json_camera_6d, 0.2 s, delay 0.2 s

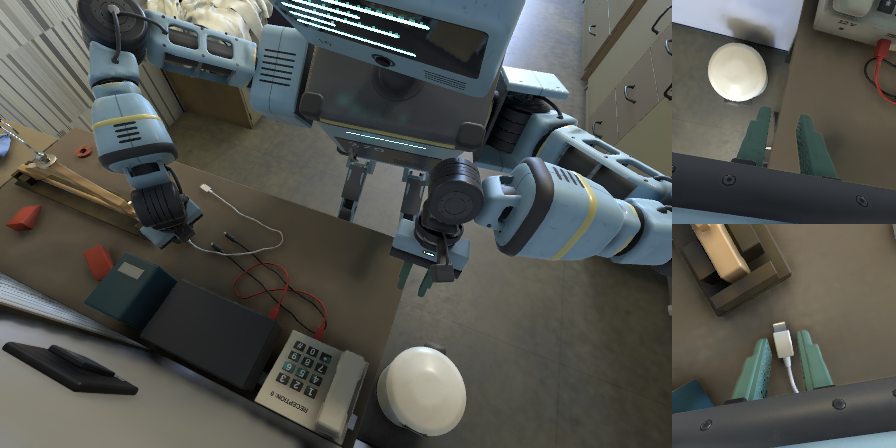R -371 24 745, -26 29 92, 63 -67 39, 27. L 138 110 555, -11 75 66, -92 -32 21, 27. Base. Camera 669, -1 -51 -86
{"right": {"position": [-0.371, 0.024, 0.745], "rotation": [-0.728, -0.685, 0.010, 0.635, -0.669, 0.387], "gripper": 0.027}, "left": {"position": [0.138, 0.110, 0.555], "rotation": [-0.368, 0.584, -0.724, -0.923, -0.321, 0.210], "gripper": 0.027}, "base": [0.000, 0.000, 0.000]}

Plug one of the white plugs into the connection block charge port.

{"right": {"position": [-0.371, 0.027, 0.750], "rotation": [-0.723, -0.690, 0.014, 0.641, -0.664, 0.385], "gripper": 0.027}, "left": {"position": [0.137, 0.110, 0.555], "rotation": [-0.368, 0.583, -0.724, -0.923, -0.321, 0.210], "gripper": 0.027}, "base": [0.000, 0.000, 0.000]}
